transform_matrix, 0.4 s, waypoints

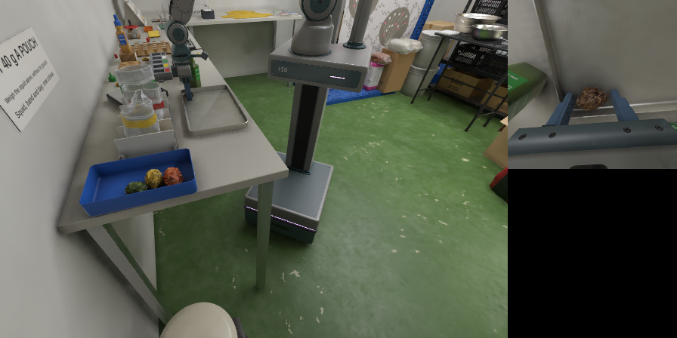R 297 -423 839, -1 0 -100, 75 66 0, 59. Base. Camera 1029 191 1236, -69 -30 -66, -40 92 0
matrix: -0.656 0.754 -0.005 0.297 0.754 0.656 0.000 -0.423 0.003 -0.004 -1.000 0.839; gripper: 0.059
base: 0.000 0.000 0.000

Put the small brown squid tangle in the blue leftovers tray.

matrix: -0.656 0.754 -0.005 0.297 0.754 0.656 0.000 -0.423 0.003 -0.004 -1.000 0.840; gripper: 0.037
